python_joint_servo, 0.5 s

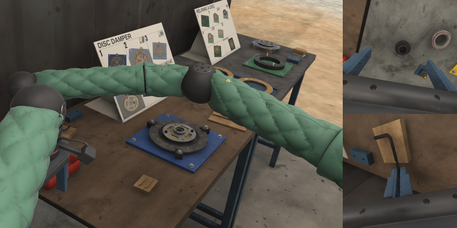R joints 96 25 -106 53 -105 94 -157, 1055 -358 35, 4 -50 -87, -6 86 -50, 4. L joints 98 35 -83 103 98 -100 69, 753 72 176, 0 0 -100, 0 100 0, 110. Torso joints 566. Camera 406 534 707, 22 -85 -48, -94 -32 12
right.servo_j([1.684, 0.440, -1.856, 0.926, -1.833, 1.636, -2.736])
right.gripper.move(0.004)
left.servo_j([1.705, 0.602, -1.445, 1.794, 1.715, -1.739, 1.211])
left.gripper.move(0.110)
torso.move(0.566)

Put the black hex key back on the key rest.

right.servo_j([1.684, 0.442, -1.856, 0.927, -1.833, 1.636, -2.737])
right.gripper.move(0.000)
